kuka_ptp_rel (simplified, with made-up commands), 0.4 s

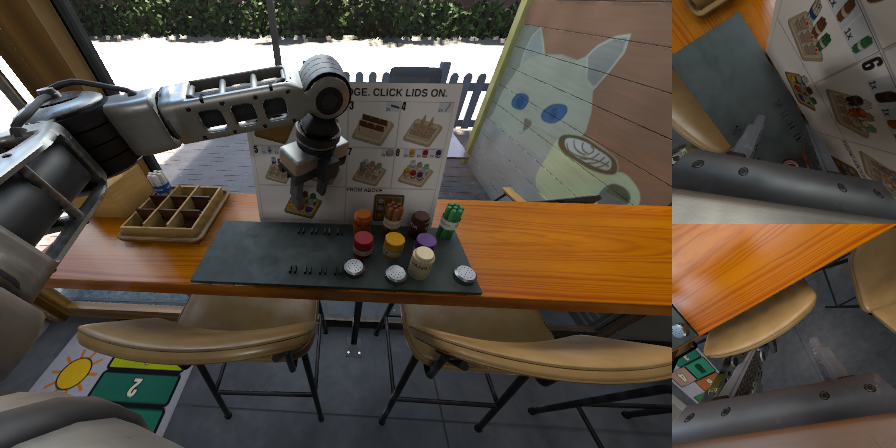R joints 127 70 -117 93 -78 98 20, 422 -416 184, 0 0 -100, 0 -100 0, 70. L joints 91 37 -84 98 78 -104 119, 482 192 123, 13 23 -97, 87 -50 -1, 52. Torso joints 484. Base. Head 17 43. Camera 119 25 412, 70 22 -68, 29 -96 0

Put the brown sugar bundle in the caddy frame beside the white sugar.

R: PTP_REL {A1 0.49, A2 -0.28, A3 0.26, A4 -0.39, A5 0.30, A6 0.74, A7 -0.07}
L: PTP_REL {A1 2.02, A2 -20.87, A3 -2.05, A4 -20.07, A5 0.29, A6 0.96, A7 1.14}
SET_torso({t1 -5.5})
